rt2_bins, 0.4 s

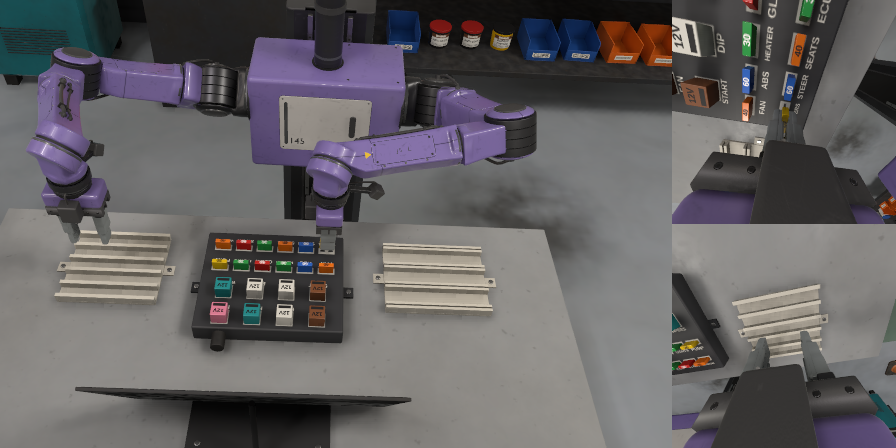R 480 -414 148, 0 0 -100, 2 -100 0, 46. L 400 20 71, 0 0 -100, -100 -2 0, 8. Base. Camera 1230 15 1030, -68 2 -74, -3 100 5

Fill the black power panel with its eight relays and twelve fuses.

0 128 128 128 128 128 128 131 128 128 115 128 128 128 255 128 128 128
